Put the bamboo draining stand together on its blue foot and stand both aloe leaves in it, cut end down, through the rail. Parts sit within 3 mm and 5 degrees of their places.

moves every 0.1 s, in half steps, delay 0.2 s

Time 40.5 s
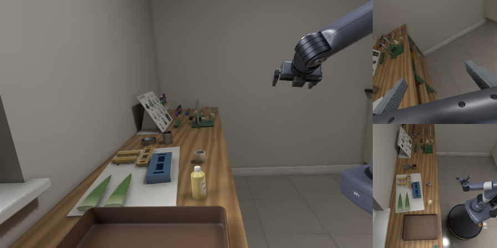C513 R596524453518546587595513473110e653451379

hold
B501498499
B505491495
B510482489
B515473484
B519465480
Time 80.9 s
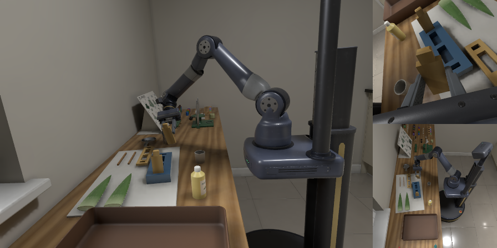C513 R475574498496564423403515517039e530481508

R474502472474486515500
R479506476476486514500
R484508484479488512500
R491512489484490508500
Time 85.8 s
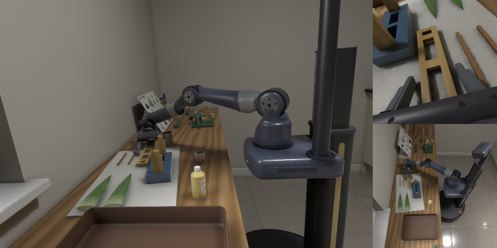C513 R444602512500557418400500500073e509533519

hold
hold
hold
hold
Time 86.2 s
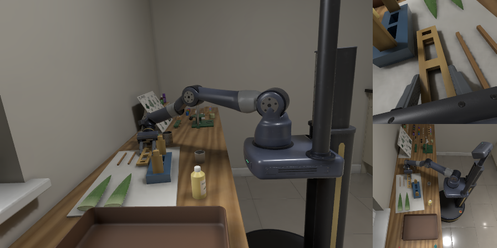C513 R444602512500557418400501500051e509533519

R501482497
R500462493
R500440486
R503424476
R507414464
R514408452500498500500
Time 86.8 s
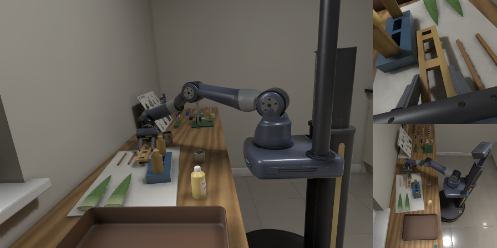C513 R444595510500557418400501500051e509527518

R526416442
R535422433498498501500
R547436427
R555454427500498500500
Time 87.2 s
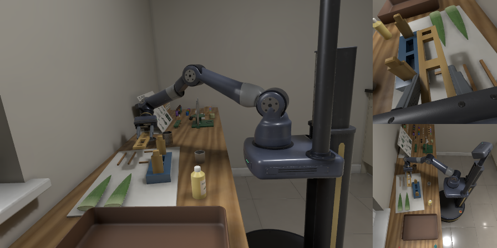C513 R446577501501557418400500500051e513506511

R562470427
R564488433499498498500
R555498446499498498500
R544504461
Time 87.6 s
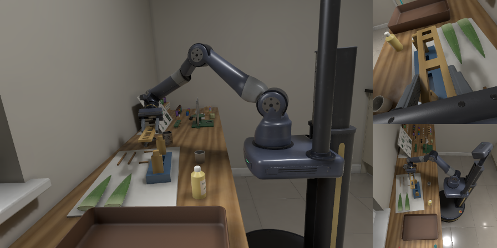C513 R458566485501557418400500499051e521486502

R524502479500498500500
R510500493
hold
hold
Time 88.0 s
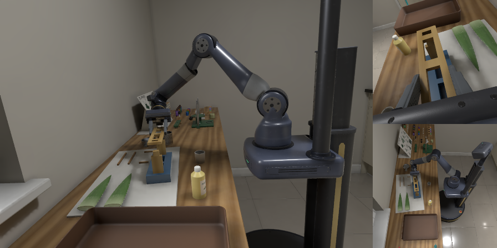C513 R467567476502557418400500498051e525479497

R500508493
R501518483
R501526480
R501530487
